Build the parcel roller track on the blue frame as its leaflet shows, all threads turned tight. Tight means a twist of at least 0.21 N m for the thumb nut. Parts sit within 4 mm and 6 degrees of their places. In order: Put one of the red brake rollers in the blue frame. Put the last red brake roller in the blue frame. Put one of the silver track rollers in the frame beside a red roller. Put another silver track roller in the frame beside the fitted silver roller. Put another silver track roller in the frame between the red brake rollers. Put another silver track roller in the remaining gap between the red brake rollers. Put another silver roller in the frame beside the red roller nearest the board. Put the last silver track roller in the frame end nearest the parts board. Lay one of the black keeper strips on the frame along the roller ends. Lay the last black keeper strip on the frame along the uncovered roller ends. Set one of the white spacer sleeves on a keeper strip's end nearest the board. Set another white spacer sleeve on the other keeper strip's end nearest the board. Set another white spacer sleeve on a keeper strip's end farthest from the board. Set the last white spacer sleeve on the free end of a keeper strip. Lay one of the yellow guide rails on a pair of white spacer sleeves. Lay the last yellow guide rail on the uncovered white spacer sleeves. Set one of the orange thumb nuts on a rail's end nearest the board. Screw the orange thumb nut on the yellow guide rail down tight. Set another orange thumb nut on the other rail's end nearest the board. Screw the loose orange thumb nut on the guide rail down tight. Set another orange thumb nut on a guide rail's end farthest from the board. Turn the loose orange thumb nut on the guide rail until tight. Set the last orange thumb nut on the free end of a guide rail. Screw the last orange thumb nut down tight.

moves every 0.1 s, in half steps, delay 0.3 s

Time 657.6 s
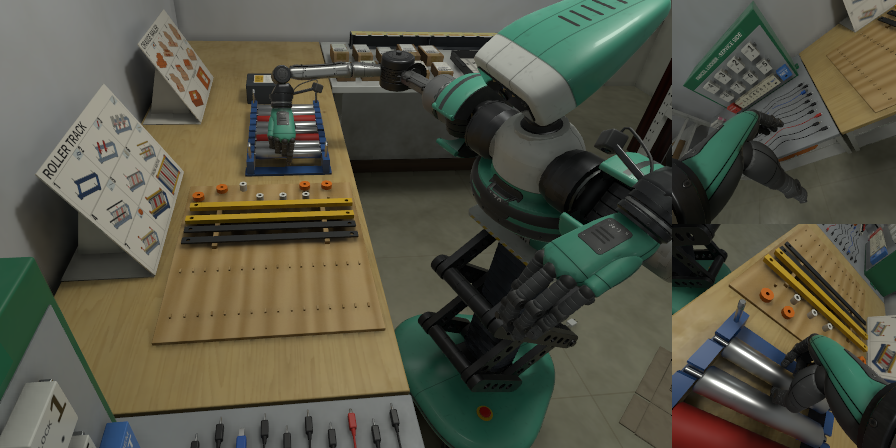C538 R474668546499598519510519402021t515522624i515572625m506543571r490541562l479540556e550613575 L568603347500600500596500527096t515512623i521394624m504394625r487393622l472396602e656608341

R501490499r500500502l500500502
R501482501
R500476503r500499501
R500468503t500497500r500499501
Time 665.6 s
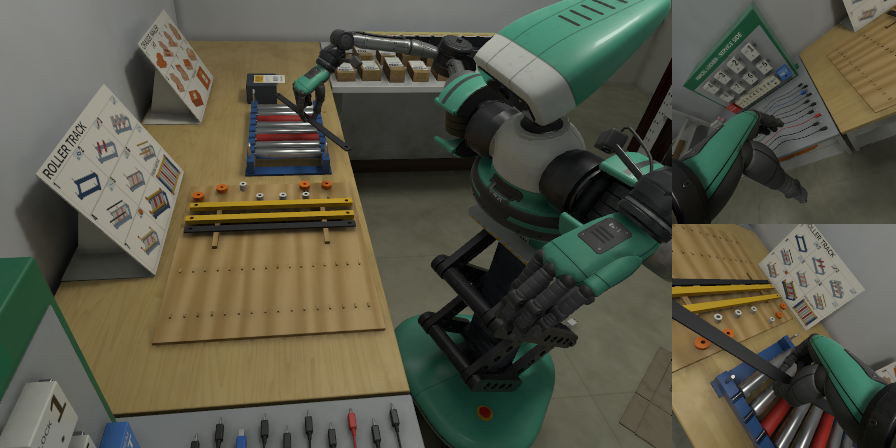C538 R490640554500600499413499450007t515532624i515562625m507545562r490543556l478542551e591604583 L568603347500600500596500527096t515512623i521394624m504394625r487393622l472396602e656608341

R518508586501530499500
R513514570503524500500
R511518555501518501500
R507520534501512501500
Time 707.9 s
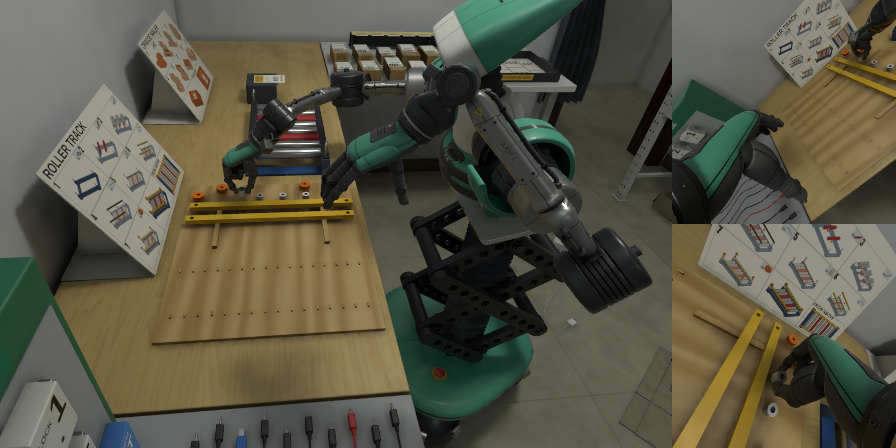C538 R448661494500600500400500502006t515531624i516560625m506544569r491540561l480539555e515624568 L516603403500600500600500493096t515512623i521394624m504394625r487393622l472396602e597608368

R501452589500468500500
R499474600500464500500m500500497r499501498l500501499
R499492600500466500500
R500498593500468503500e543504571
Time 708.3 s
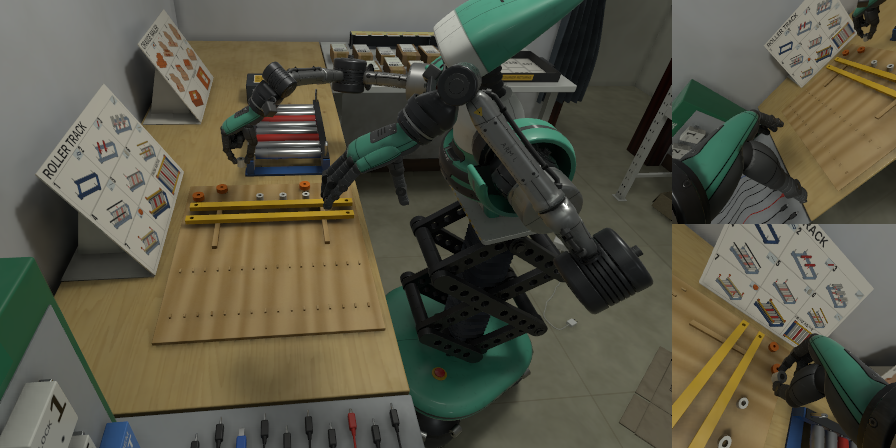C538 R448643503500600500400500492006t515531624i516560625m507544566r491540558l479539553e517617576 L516603403500600500600500493096t515512623i521394624m504394625r487393622l472396602e597608368

R501502581500470503500
R501504569500476500500m500501499r500502499l500501499
R500508552501482499500
R498510534500488500500
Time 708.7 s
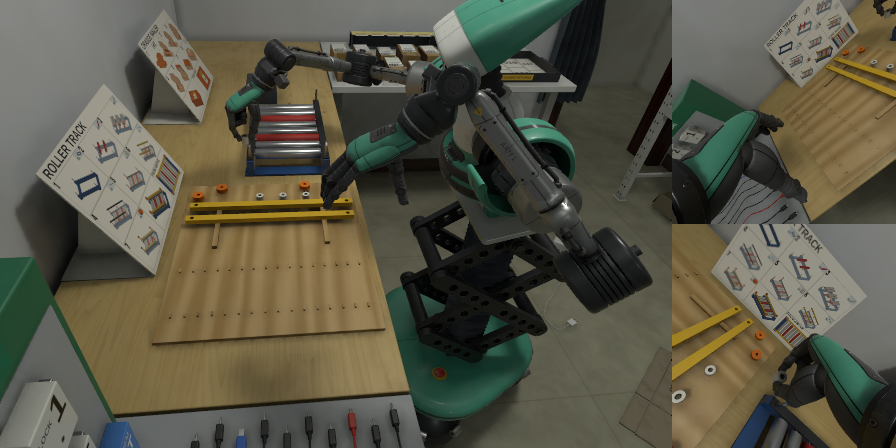C538 R448640523499600500406499467006t515531624i516560625m507544563r490541557l479540552e525618593 L516603403500600500600500493096t515512623i521394624m504394625r487393622l472396602e597608368

R499510518500494500500
R502504507
R501500501
hold
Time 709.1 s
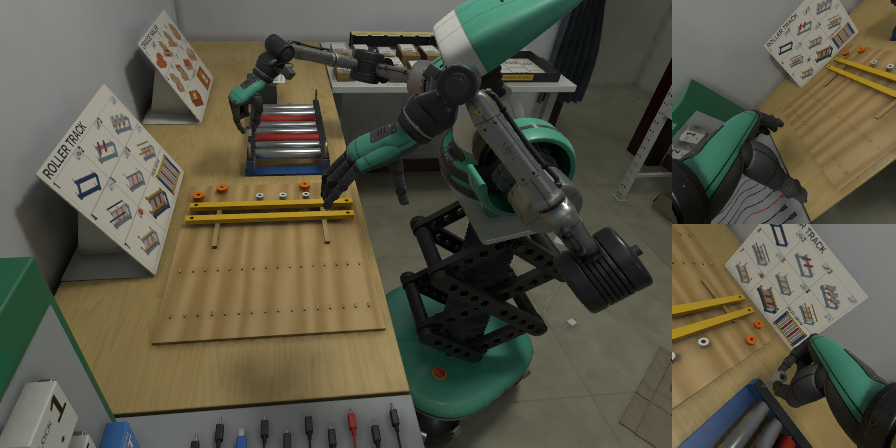C538 R448641535499600500412499453006t515531624i516560625m507545563r490542556l478541551e531620600 L516603403500600500600500493096t515512623i521394624m504394625r487393622l472396602e597608368

hold
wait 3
R499512499
R499522499
R499524499
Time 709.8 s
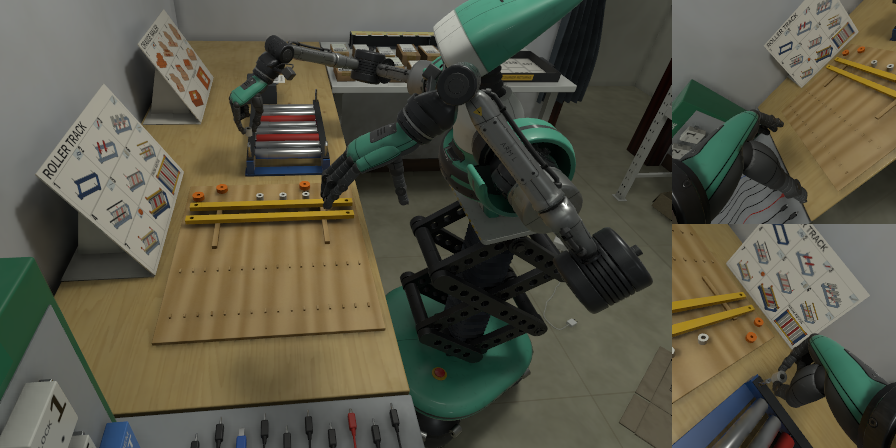C538 R448642536500600500412500453006t515531624i516560625m507545563r490543556l478541551e531620600 L516603403500600500600500493096t515512623i521394624m504394625r487393622l472396602e597608368

R500518500
R500512500t502510497i501491497l500501500
R500510500
R500510500
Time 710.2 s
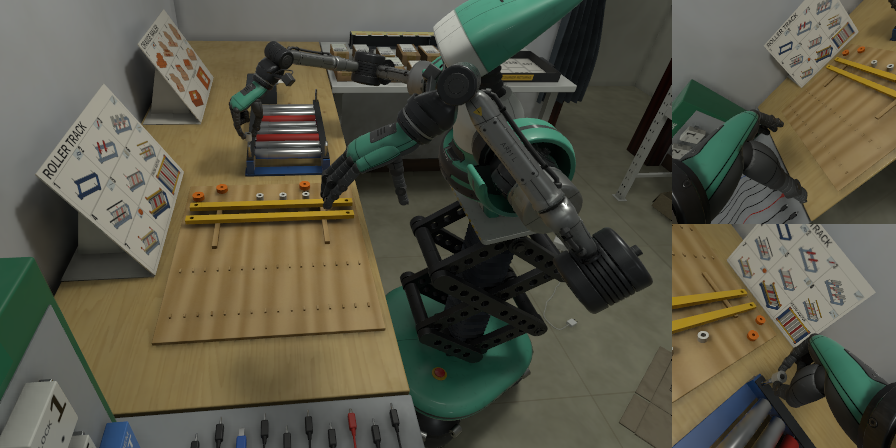C538 R448646536500600500412500453006t515531624i516560625m507545563r490543556l478541551e532621600 L516603403500600500600500493096t515512623i521394624m504394625r487393622l472396602e597608368

R501508501
R501504501
hold
R500500500
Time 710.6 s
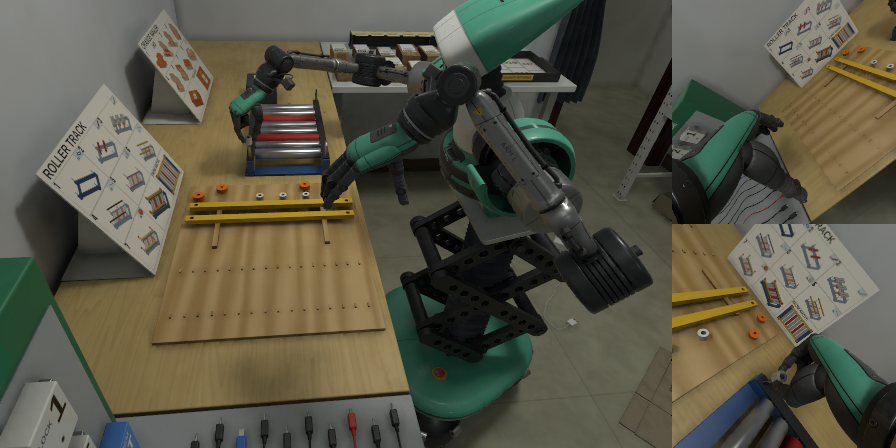C538 R448649536499600500412500453006t516532624i516560625m507545563r490543556l478542551e532622600 L516603403500600500600500493096t515512623i521394624m504394625r487393622l472396602e597608368

hold
R500502500
R500512500
R500524500
R500532500
R500534500
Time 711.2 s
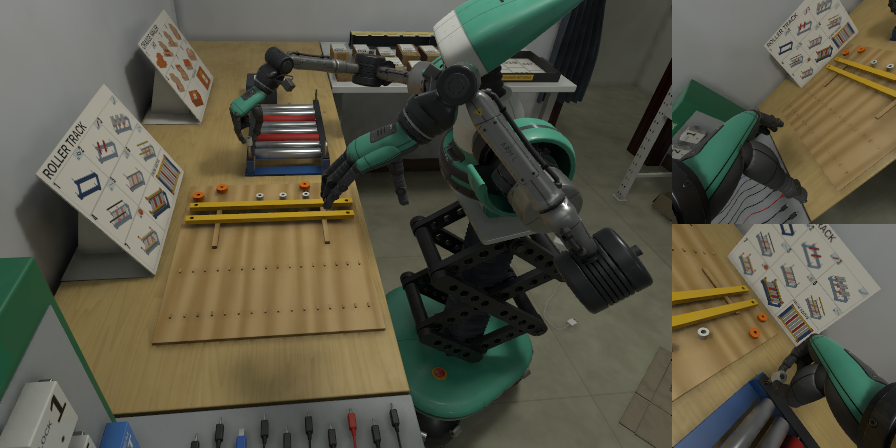C538 R448650536500600500412500453006t516532624i516560625m507545563r490543556l478542551e532623601 L516603403500600500600500493096t515512623i521394624m504394625r487393622l472396602e597608368

R500530500
R500522500
R503512500
Rt499510497
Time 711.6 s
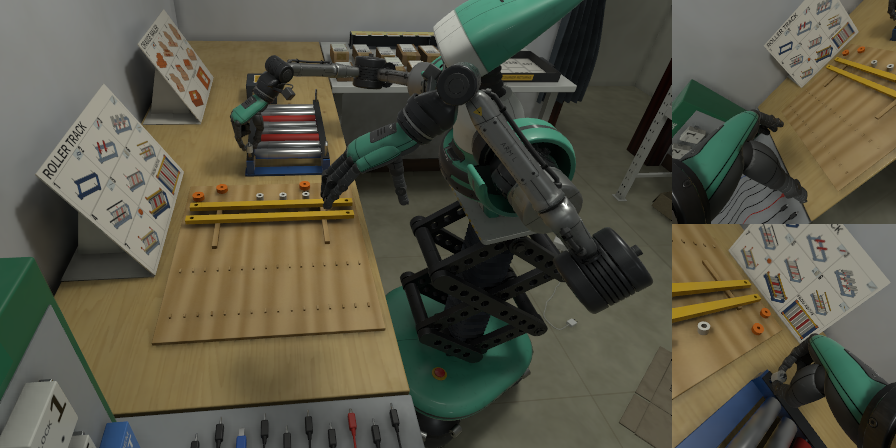C538 R448656536500600500412500453006t516532624i516560625m507545563r490543556l478542551e533625601 L516603403500600500600500493096t515512623i521394624m504394625r487393622l472396602e597608368

R500500500
hold
Rt500507498i501493498
R500498500t500502499i500497499
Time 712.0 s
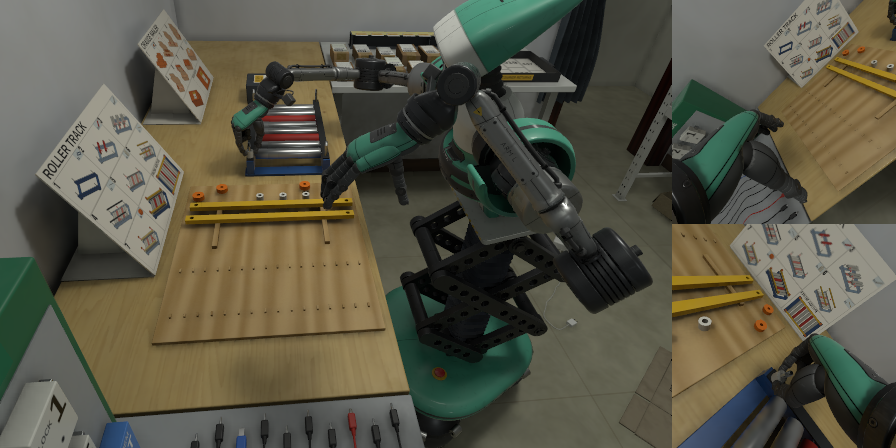C538 R448659536500600500412500453006t516532624i516560625m507545563r490543556l478542551e533626601 L516603403500600500600500493096t515512623i521394624m504394625r487393622l472396602e597608368

Rt501499500i500501500
Rt501499500i500501500
Rt501498500i500502500
Rt500498500i500502500
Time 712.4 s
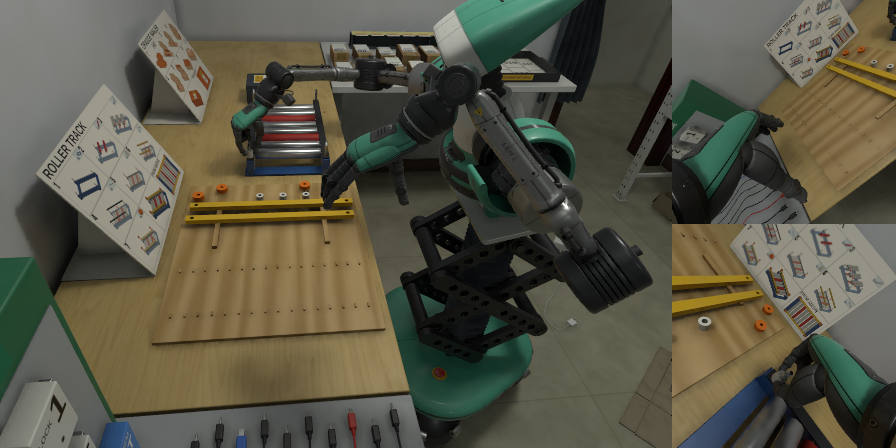C538 R448659536500600500412500453007t515531624i516560625m507545563r490543556l478542551e533626601 L516603403500600500600500493096t515512623i521394624m504394625r487393622l472396602e597608368

Rt500496500i500504500
Rt500497500i500504500m500499503r500499502l500499502
Ri499504500m500499506r500499504
Rt499499501r500497505l501498506
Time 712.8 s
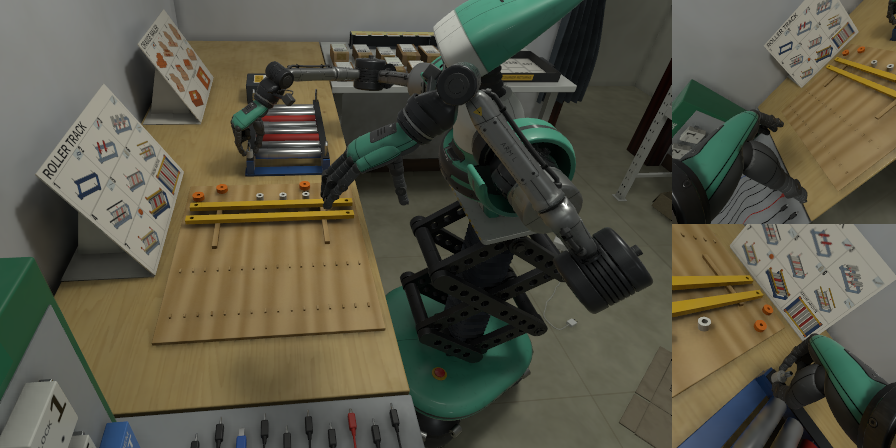C538 R448659536500600500412500453010t516529624i516563625m507545563r490543556l478542551e533626601 L516603403500600500600500493096t515512623i521394624m504394625r487393622l472396602e597608368

Rm500500506r500499506l501499503
Rr500500504l501498504
Rm499501503r500500504l501499503
R500496500m500500502r500500502e500492503
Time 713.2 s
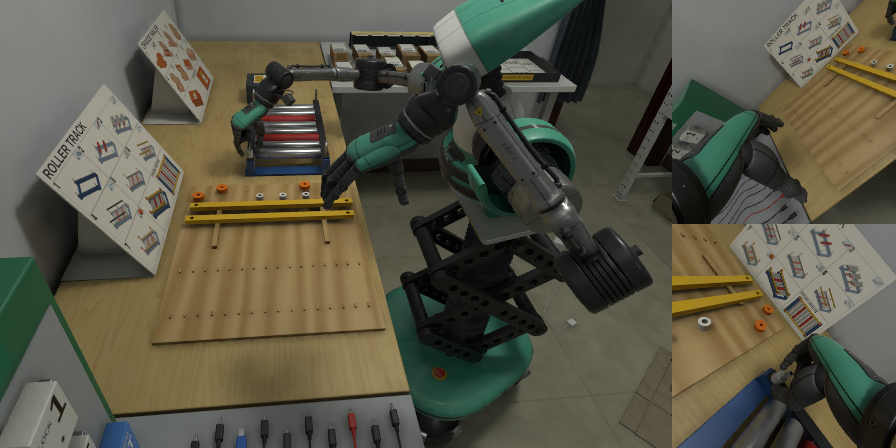C538 R448659536500600500412500453015t516526624i515568625m507544567r490541559l478541554e533626601 L516603403500600500600500493096t515512623i521394624m504394625r487393622l472396602e597608368

R500492500m500500502r500500502l500500502
R500478500m500500502
R501462499m500500502r500500501l500500501
R501444499
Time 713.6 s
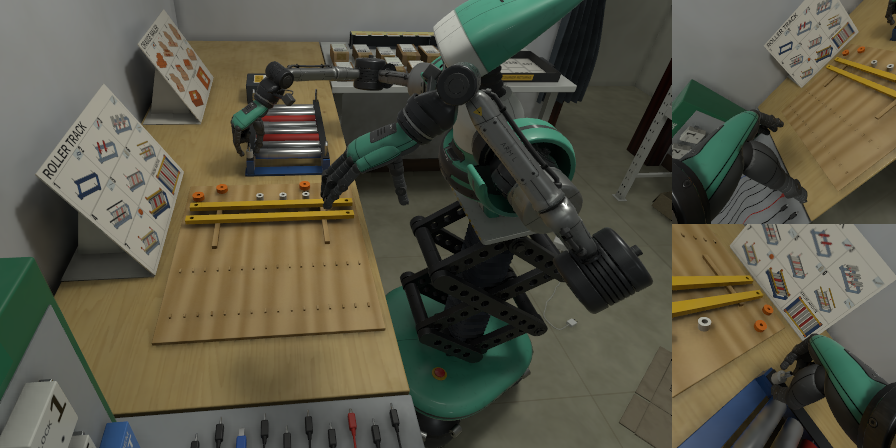C538 R448659536499600500412499453016t515526625i515568625m506544571r490540565l479539558e533625601 L516603403500600500600500493096t515512623i521394624m504394625r487393622l472396602e597608368

R506436497
R528448477
R555468453
R573484437
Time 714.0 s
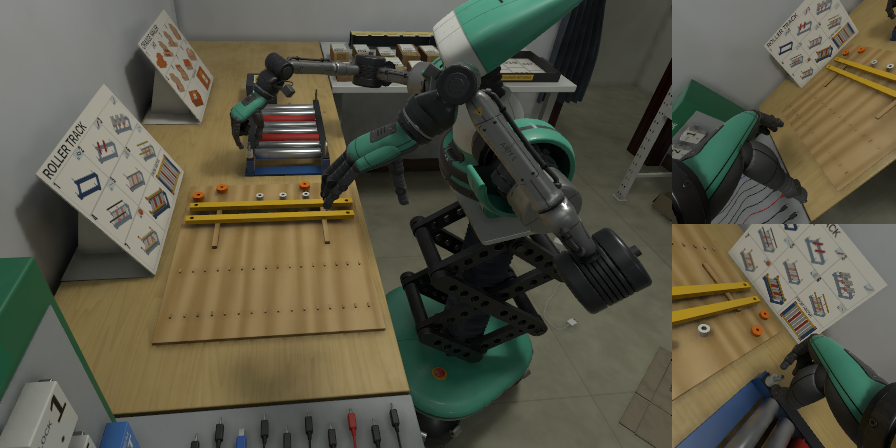C538 R448651536499600500412499453015t515526625i515568625m507544574r490540566l479539559e532623601 L516603403500600500600500493096t515512623i521394624m504394625r487393622l472396602e597608368

R580494433e501494501
R582500431e497494497
R582500431499498499500e491496489
R582508431
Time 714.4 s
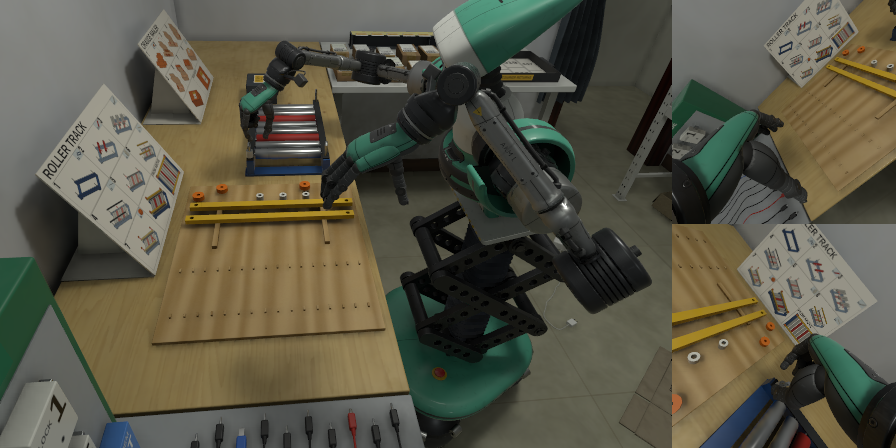C538 R458643527499600500412499453015t515526625i515568625m507544574r490540566l479539559e532621601 L516603403500600500600500493096t515512623i521394624m504394625r487393622l472396602e597608368

R577516433
R568532440
R555544453500500497500
R537550469
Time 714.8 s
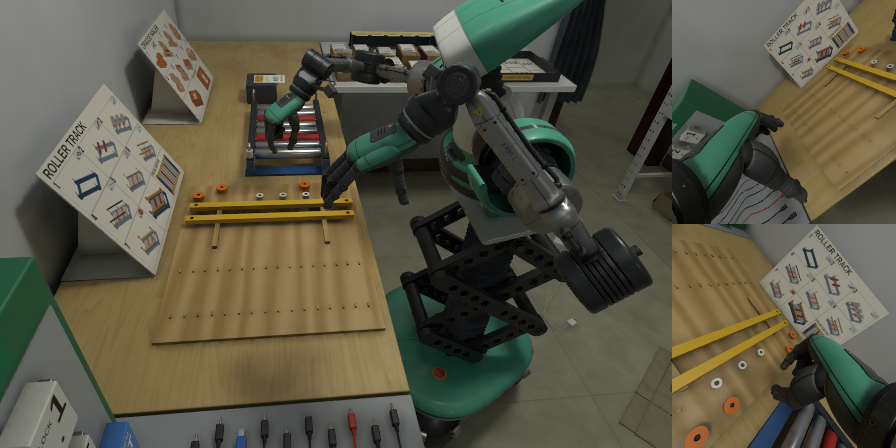C538 R475644512499600500412499452015t515526625i515568625m507544574r490540566l479539559e531620599 L516603403500600500600500493096t515512623i521394624m504394625r487393622l472396602e597608368

R521550484
R511542491
R504528496
R501514499
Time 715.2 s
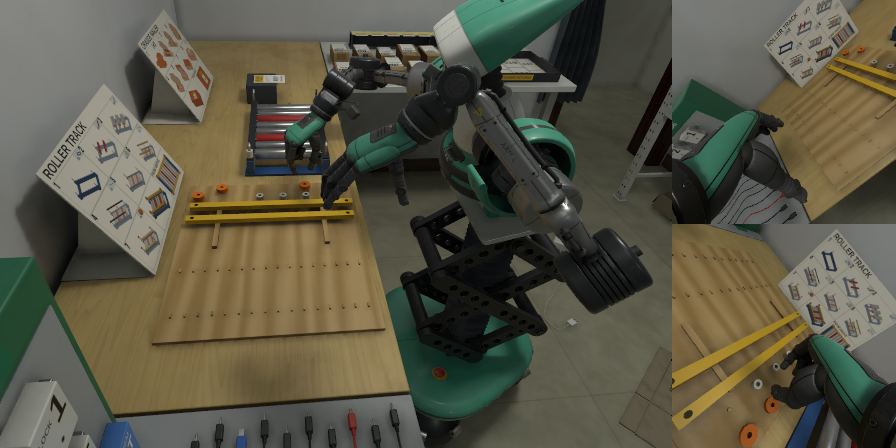C538 R487653502500600500412500453015t515526625i515568625m507544574r490540566l479539559e528624596 L516603403500600500600500493096t515512623i521394624m504394625r487393622l472396602e597608368

hold
hold
hold
hold
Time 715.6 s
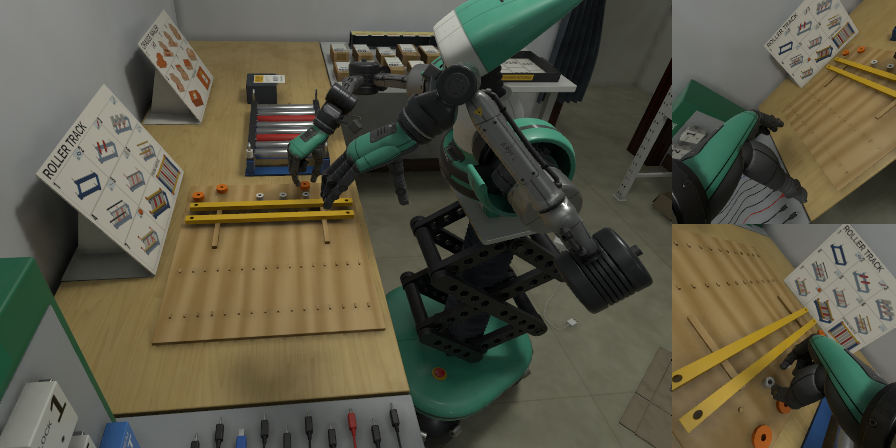C538 R489660501500600500412500452015t515526625i515568625m507544574r490540566l479539559e529627595 L516603403500600500600500493096t515512623i521394624m504394625r487393622l472396602e597608368

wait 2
R500514503e503496506
R500530503e506504505
R501538501
R501540501
R501536501
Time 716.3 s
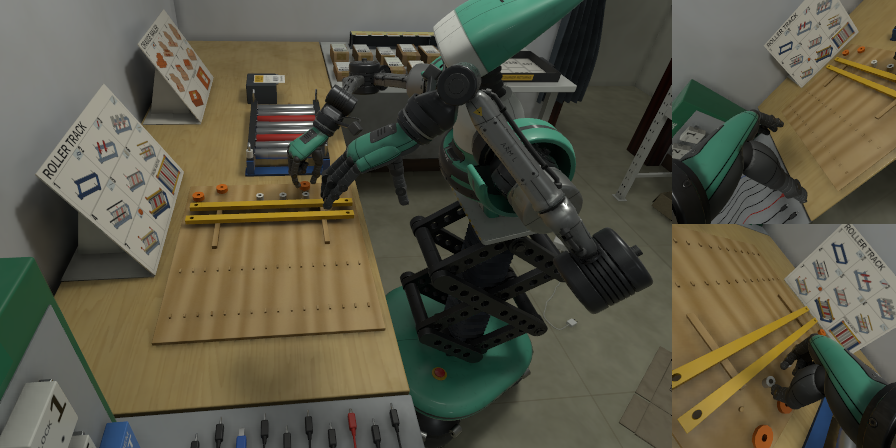C538 R489662501500600500412500452015t515526625i515568625m507544574r490540566l479539559e529627596 L516603403500600500600500493096t515512623i521394624m504394625r487393622l472396602e597608368

R501526501
R500512500
hold
hold
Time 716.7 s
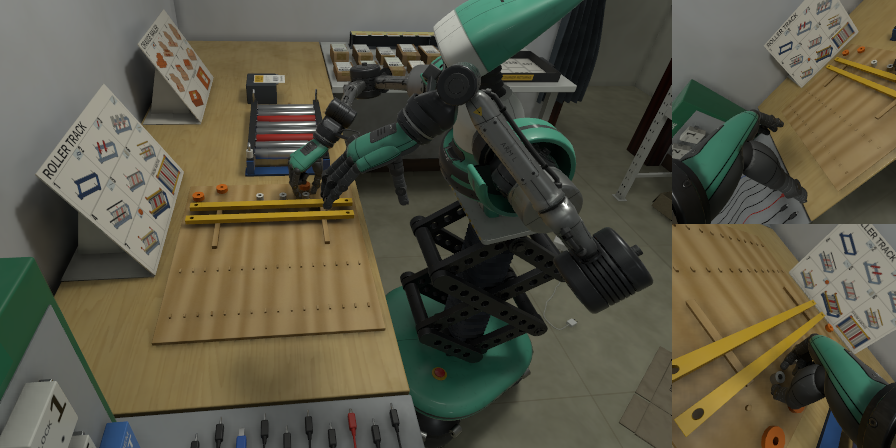C538 R489670501500600500412500452015t515526625i515568625m507544574r490540566l479539559e530630597 L516603403500600500600500493096t515512623i521394624m504394625r487393622l472396602e597608368

R501500501t500504500i500497500
Rt500506500i500495500
Rt500506500
Rt500505500i500495500
Rt500505500i501495500
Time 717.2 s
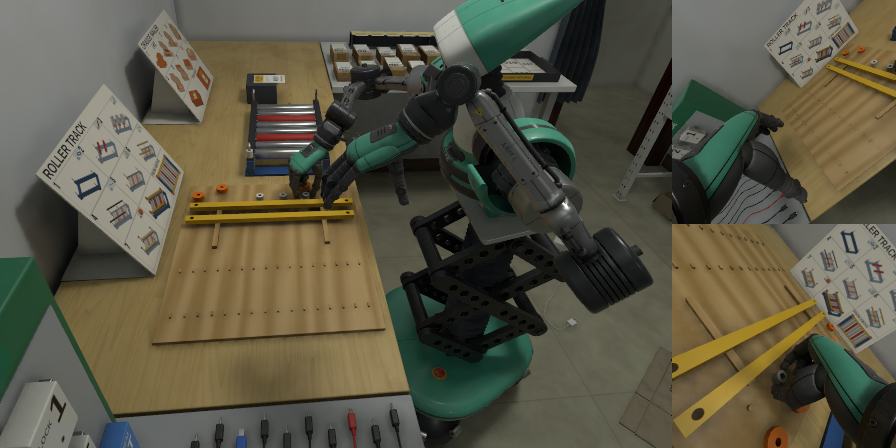C538 R489671501500600500412500452013t515527625i515567625m507544574r490540566l479539559e531631597 L516603403500600500600500493096t515512623i521394624m504394625r487393622l472396602e597608368

Rt500501500i500499500
Rt501505498i501495498r500500499l500500499
Rt501510497i501491497m500500497r500500497l500500498
R500496500t501512496i502489496l501500497
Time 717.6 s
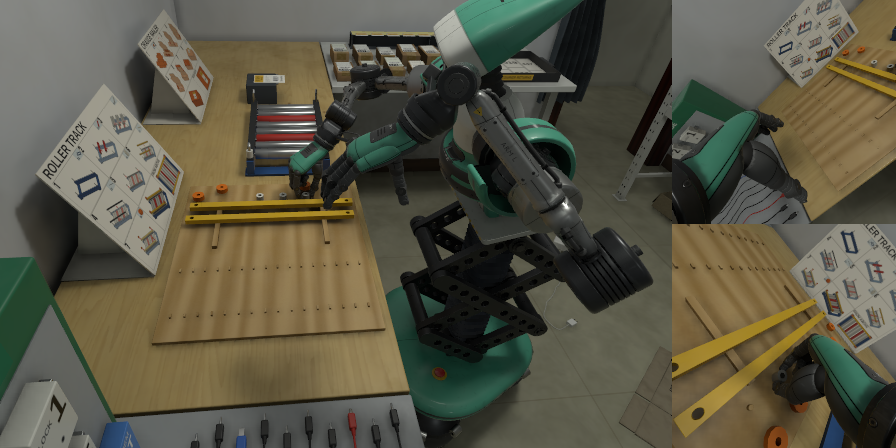C538 R489671501500600500412500452006t515532625i515563626m507544574r490540566l479539559e531631597 L516603403500600500600500493096t515512623i521394624m504394625r487393622l472396602e597608368

R500480500m500500497r500500497
R500462500i502489497m500500497r500500497l501501497
R500442500m500500497r500500497
R501428501500498500500m500500497r500500497l500500498
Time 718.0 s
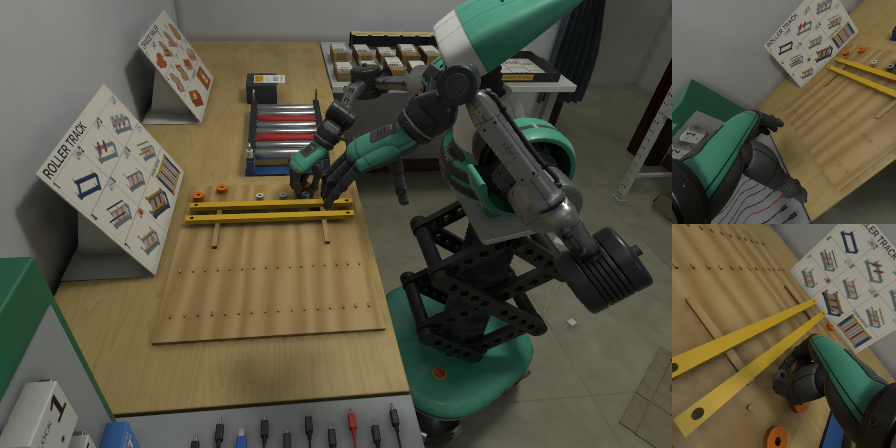C538 R489670501500600500412500452005t516533624i516562625m507544571r490540563l479539557e531631597 L516603403500600500600500493096t515512623i521394624m504394625r487393622l472396602e597608368

R503414511500494500500m500500497r500500497l500500498e497462506
R508408527500490500500e509458520
R517418552500482500500m500500497r500501497l500501498e532464542
R525438576500472500500
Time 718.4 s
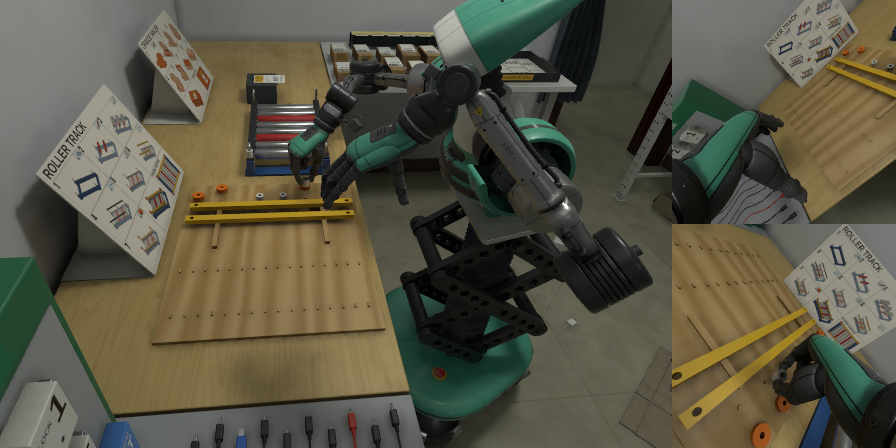C538 R489657502500600500413500451005t516534624i516562625m507544568r490540560l479540554e529627596 L516603403500600500600500493096t515512623i521394624m504394625r487393622l472396602e597608368

R528462593500466500500m500500497
R530482597501464501500m500501498r499501499l500501499
R529498591501466501500
R528502584501468499500
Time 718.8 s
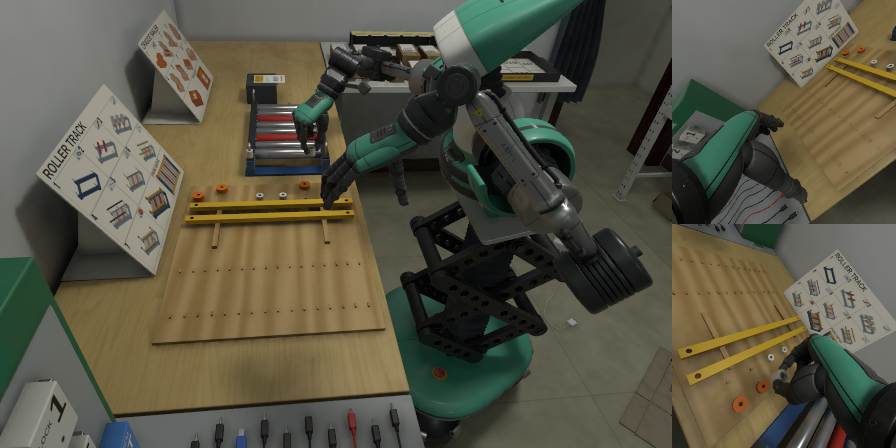C538 R493641514500600500422499438005t516534624i516562625m507544565r490541557l479540552e536619605 L516603403500600500600500493096t515512623i521394624m504394625r487393622l472396602e597608368

R523506571501472499500r500502499l500501499
R517508558500478500500
R511510541500486500500
R508510527501490499500
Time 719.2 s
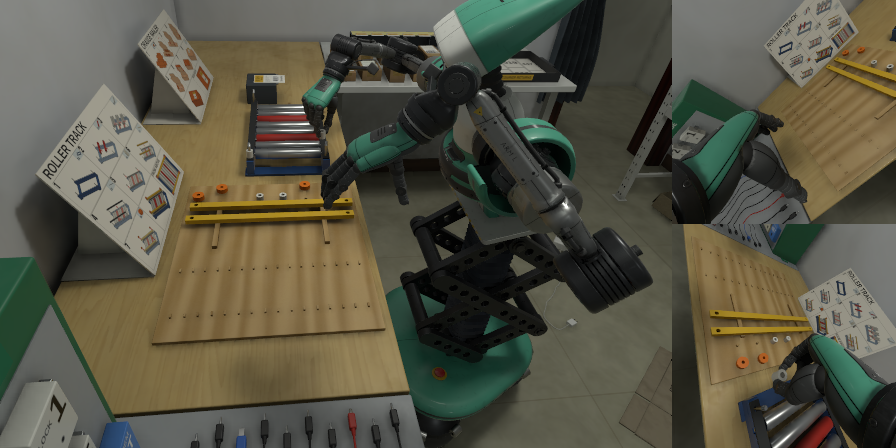C538 R499640533499600500439500421005t516534624i516562625m507545563r490542556l478541551e557616619 L516603403500600500600500493096t515512623i521394624m504394625r487393622l472396602e597608368

R503508514
hold
hold
hold
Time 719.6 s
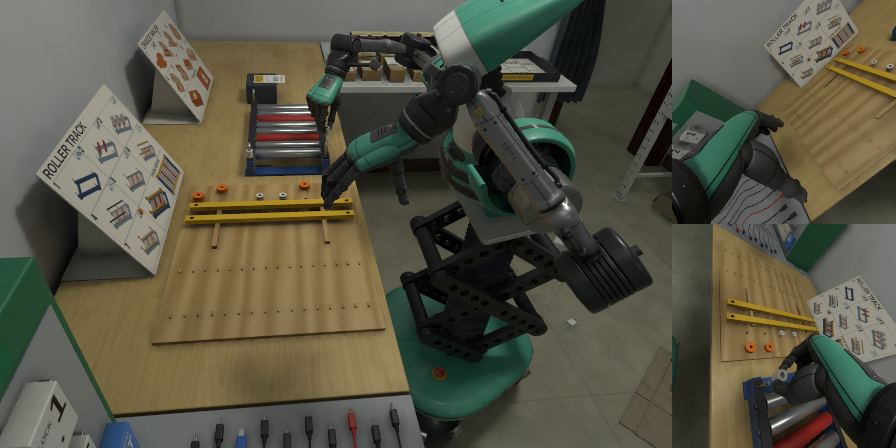C538 R502642541499600500448500415005t516534624i516562625m507545563r490543556l478542551e568614622 L516603403500600500600500493096t515512623i521394624m504394625r487393622l472396602e597608368

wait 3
R501512501
R502524504
R502526504
R501518501
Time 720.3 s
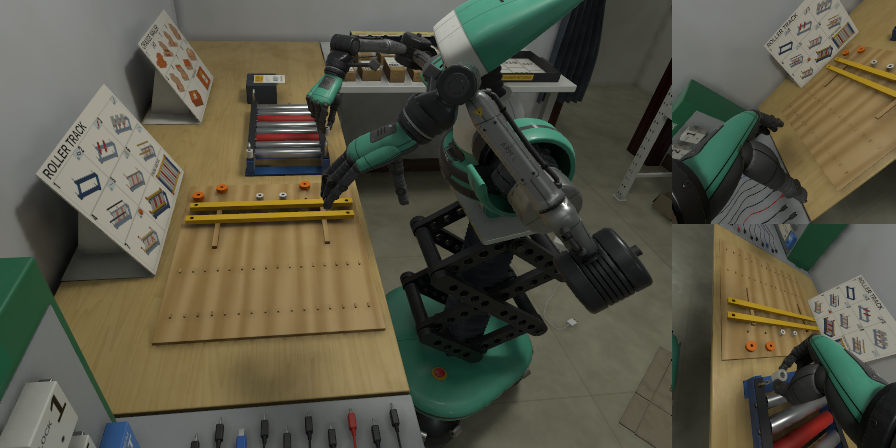C538 R502643541500600500448500415005t516534624i516562625m507545563r490543556l478542551e568614622 L516603403500600500600500493096t515512623i521394624m504394625r487393622l472396602e597608368

R503514500
R501512501
R500510500
R500508500
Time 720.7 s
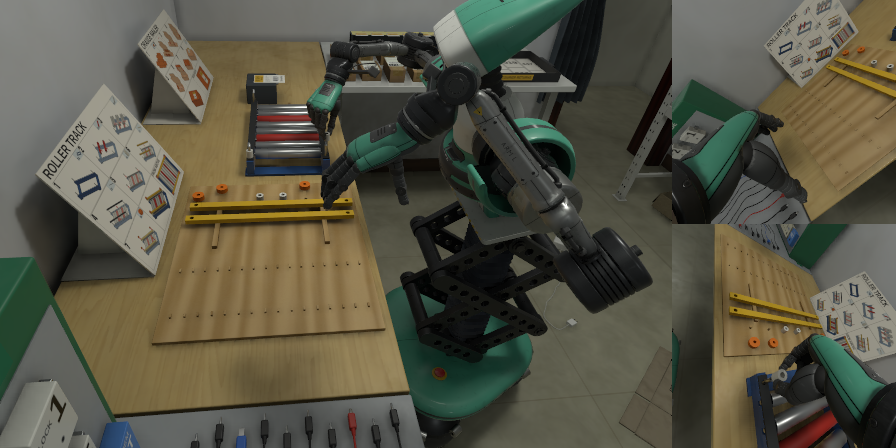C538 R502648542500600500448500415005t516534624i516562625m507545563r490543556l478542551e570614623 L516603403500600500600500493096t515512623i521394624m504394625r487393622l472396602e597608368

hold
hold
R500500500
hold
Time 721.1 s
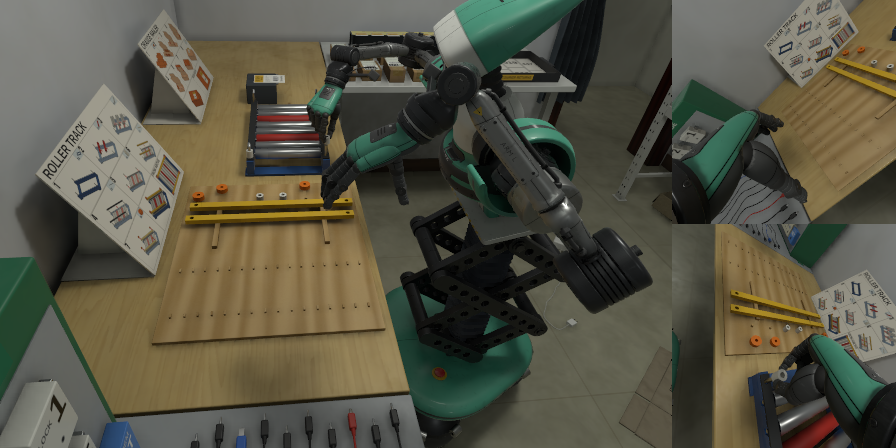C538 R502650542500600500448500415005t516534624i516562625m507545563r490543556l478542551e571614623 L516603403500600500600500493096t515512623i521394624m504394625r487393622l472396602e597608368

R500502500
R500512500
R500524500
R500532500
R500534500
R500528500
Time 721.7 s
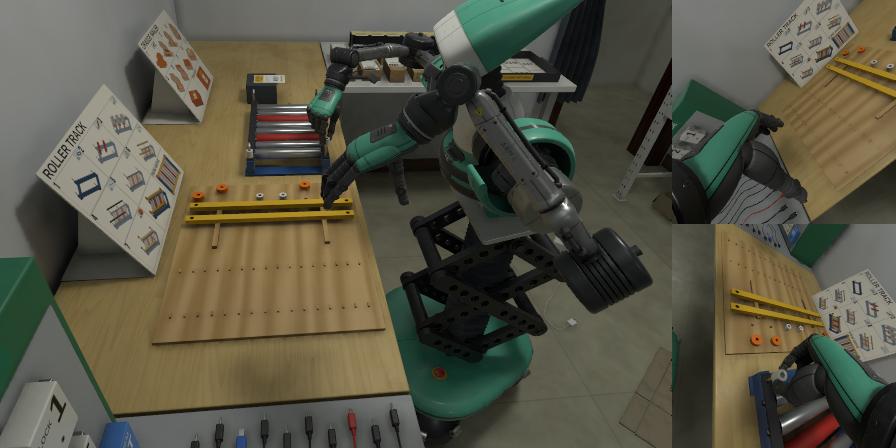C538 R502652542500600500448500415005t516534624i516562625m507545563r490543556l478542551e571614623 L516603403500600500600500493096t515512623i521394624m504394625r487393622l472396602e597608368

R501522501
R503512500
R501504499
R500500500
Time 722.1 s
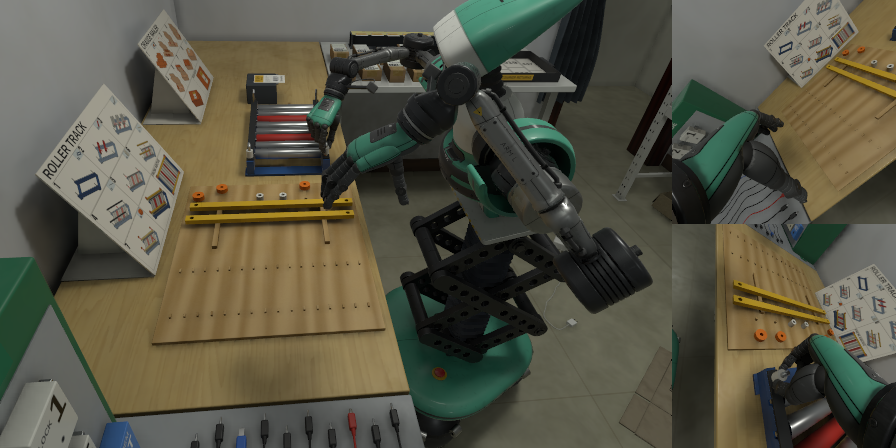C538 R502659542500600500448500415005t516534624i516562625m507545563r490543556l478542551e571614623 L516603403500600500600500493096t515512623i521394624m504394625r487393622l472396602e597608368

hold
Rt501508498i501491497
Rt500503499i500497499
Rt500499500i500501500
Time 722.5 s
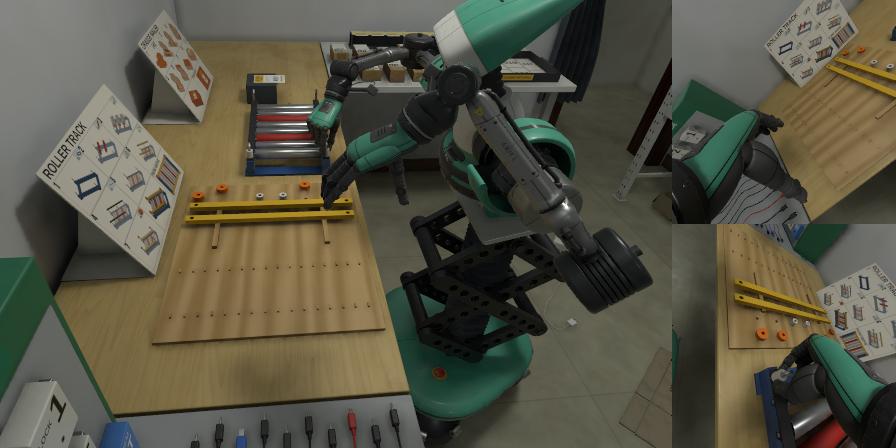C538 R502660542500600500448500415005t516534624i516562625m507545563r490543556l478542551e572614623 L516603403500600500600500493096t515512623i521394624m504394625r487393622l472396602e597608368

Rt500499500
Rt500498500i500502500
Rt500498500i500502500
Rt500494500i500505500m500500502r500499501l500499501
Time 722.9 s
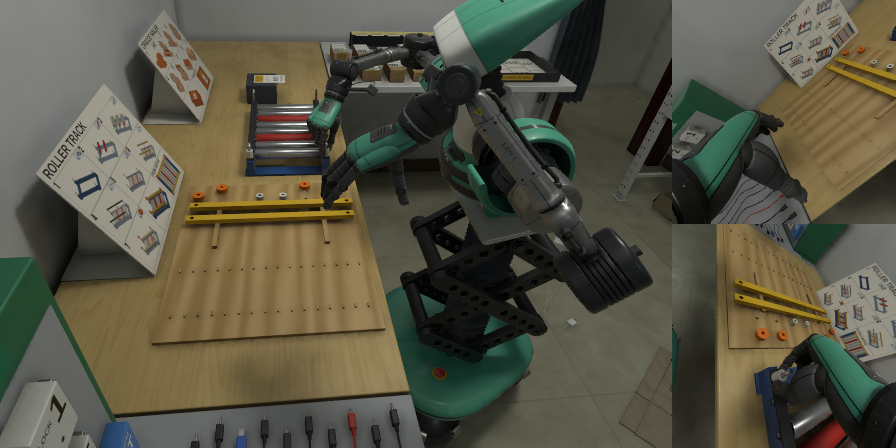C538 R502660542500600500448500415007t516532624i516563625m507545563r490543556l478542551e572614623 L516603403500600500600500493096t515512623i521394624m504394625r487393622l472396602e597608368

Ri500504500m500499505r500499502l501497503
Rm500498507r500498506l500499504
Rm499499508r500499504l501498504
Rr500498506l501499506
Rm500500502r500499505
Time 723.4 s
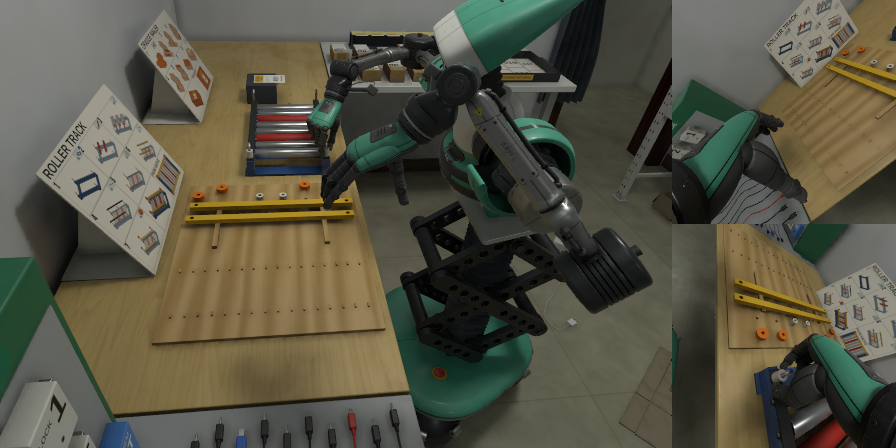C538 R502660542500600500448500415014t516527624i516568625m507545565r490543557l478541552e572614623 L516603403500600500600500493096t515512623i521394624m504394625r487393622l472396602e597608368

R500498500m500500502
R500496500r500500502
R500492500r500500501l500500501
R500478500
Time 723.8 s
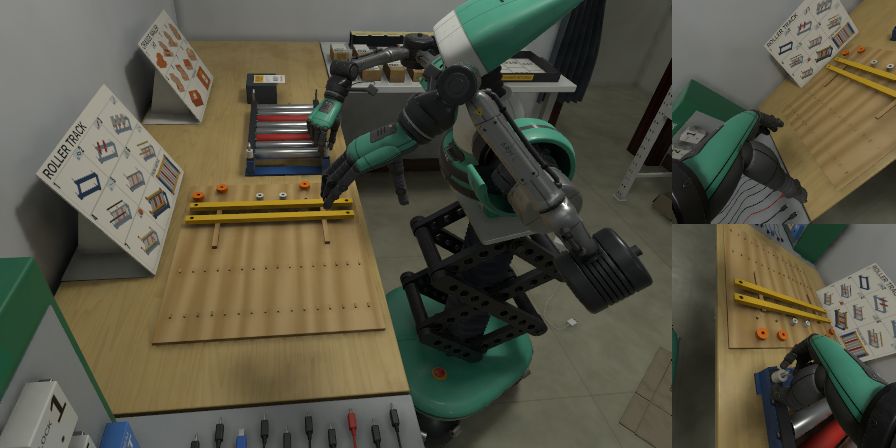C538 R502660542500600500448500415016t516526624i516569625m506544572r490540564l479539558e572614623 L516603403500600500600500493096t515512623i521394624m504394625r487393622l472396602e597608368

R500462500
R500444500
R496436493500502500500
R474446470500510500500t499500500
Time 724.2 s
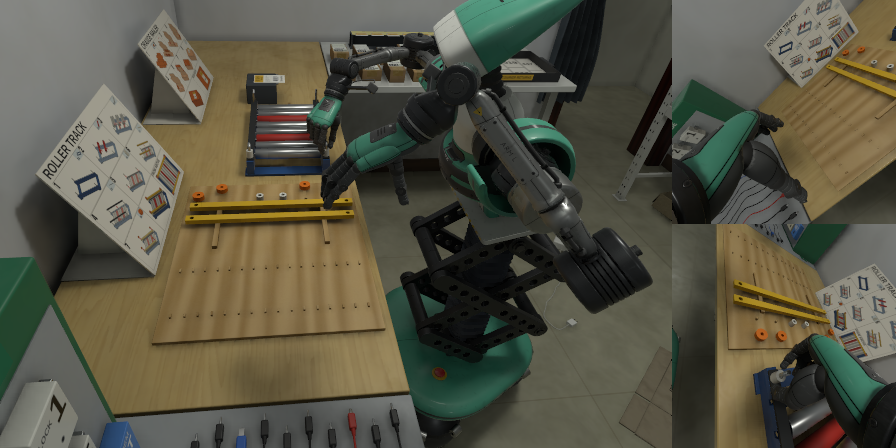C538 R502657542500600500448500415016t516526624i516569625m506543574r490540566l479539560e572614623 L516603403500600500600500493096t515512623i521394624m504394625r487393622l472396602e597608368

R449466446500520500500e411520471
R437486427499526499500
R437496415499530499500
R444502408500532500500
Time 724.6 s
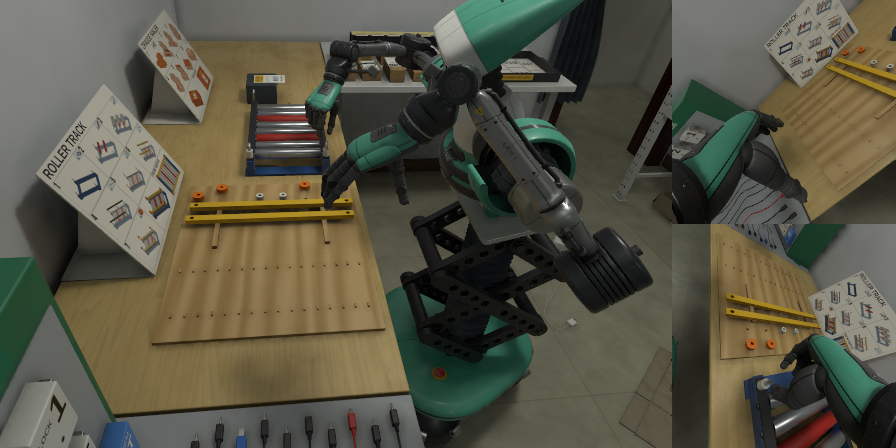C538 R500645539499600500445500416016t515526624i516569625m506543574r490540566l479539560e566615622 L517603403500600500600500493096t515512623i521394624m504394625r487393622l472396602e597608368

R449500402500534500500
R451502404499534501500e410504420
R451506409500532503500e421498417
R460530429500526503500e446508432
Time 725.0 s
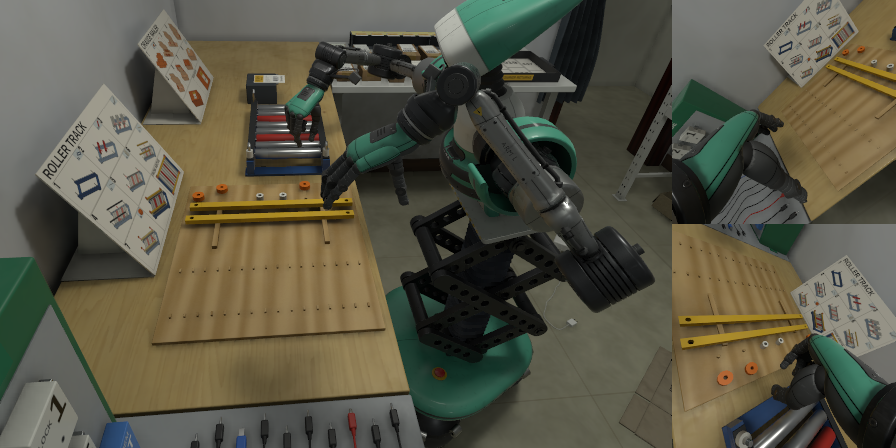C538 R486644522501600500429501430016t515526624i516569625m506543574r490540566l479539560e543620610 L516603403500600500600500493096t515512623i521394624m504394625r487393622l472396602e598608368

R472554451499518501500e470518456
R485566475500510500500
R494560492
R497544500
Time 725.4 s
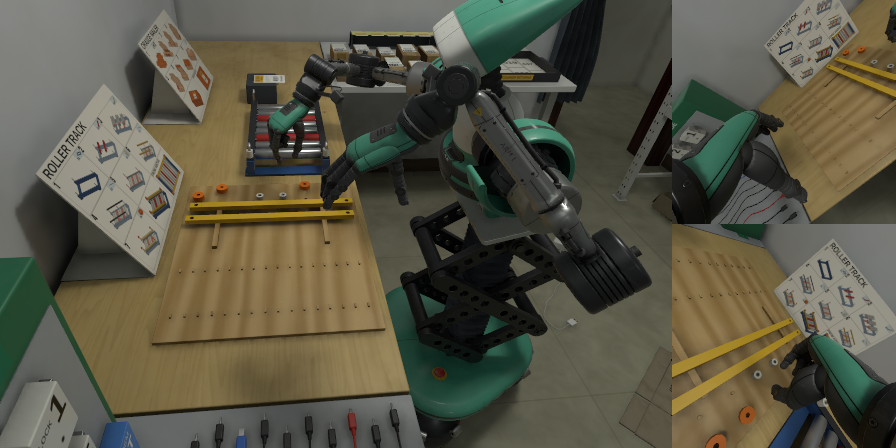C538 R476646503500600500415500448016t515526624i516569625m506543574r490540566l479539560e526621593 L516603403500600500600500493096t515512623i521394624m504394625r487393622l472396602e597608368

R500532500
R500516500
hold
hold
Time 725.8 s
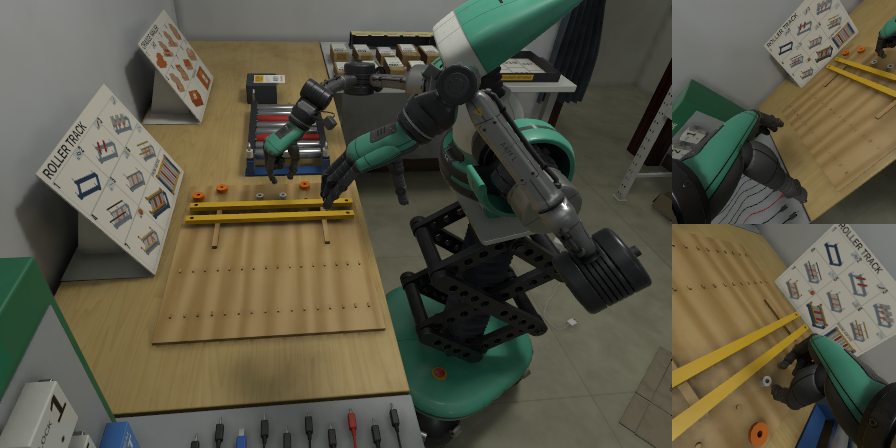C538 R474658500500600500412501452016t515526624i516569625m506543574r490540566l479539560e525626591 L516603403500600500600500493096t515512623i521394624m504394625r487393622l472396602e597608368

hold
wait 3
R501514499
R501528499
R503536500
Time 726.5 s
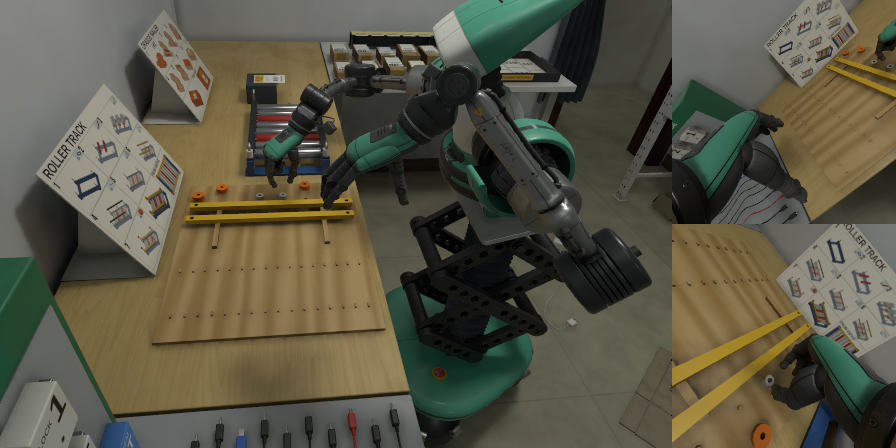C538 R474660500500600500412500452016t515526624i516569625m506543574r490540566l479539560e525627591 L516603403500600500600500493096t515512623i521394624m504394625r487393622l472396602e597608368

R501538501
R501532499
R500522500
R500512500
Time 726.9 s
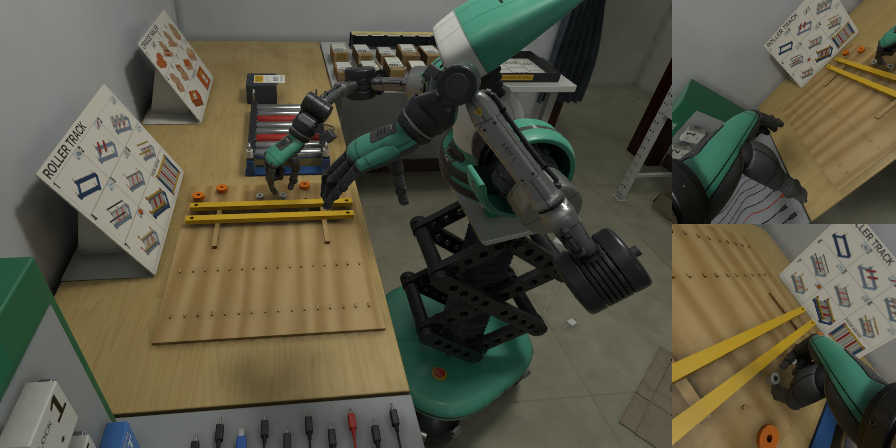C538 R474666500500600500412500452016t515526624i516569625m506543574r490540566l479539560e526629591 L516603403500600500600500493096t515512623i521394624m504394625r487393622l472396602e597608368

hold
hold
hold
Rt500505500i499495500
